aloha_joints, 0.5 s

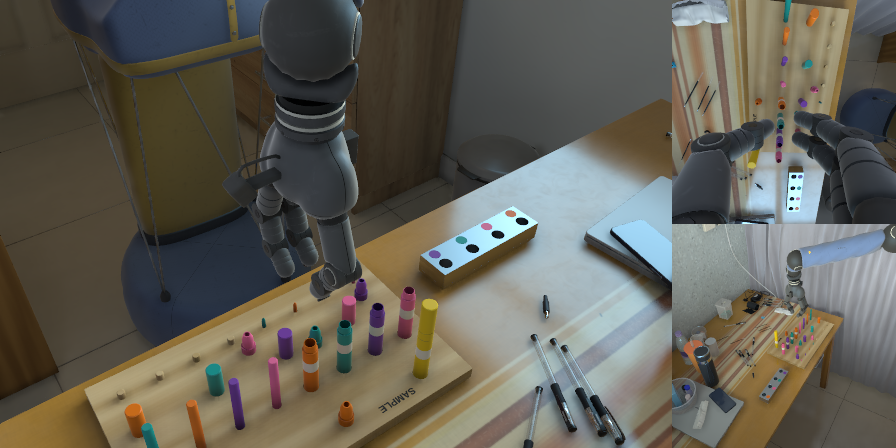R joints 121 18 -135 70 -71 41 -46, 943 -221 221, -5 0 -100, -100 -4 5, 23, tips 0 -24 176, 15 22 178, -15 22 178. Torso joints 551. Base. Camera 1369 -461 686, -65 42 -64, 54 84 0
[2.114, 0.307, -2.353, 1.217, -1.234, 0.714, -0.805, 0.15, 0.000, -0.024, 0.176, 0.015, 0.022, 0.178, -0.015, 0.022, 0.178, 0.551, 0.000, 0.000, 0.000]

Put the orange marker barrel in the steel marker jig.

[2.034, 0.328, -2.326, 1.238, -1.187, 0.633, -0.764, 0.16, 0.000, -0.024, 0.176, 0.015, 0.022, 0.178, -0.015, 0.022, 0.178, 0.551, 0.000, 0.000, 0.000]
